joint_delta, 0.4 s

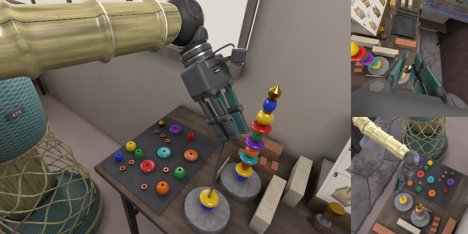R joints 118 19 75 84 75 87 -90, 913 -15 350, 59 -30 -75, -44 -90 1, 18. Torso joints 557. Camera 895 -329 605, -24 75 -61, 94 33 3

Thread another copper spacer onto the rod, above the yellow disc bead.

R455506467540457466559494 T499
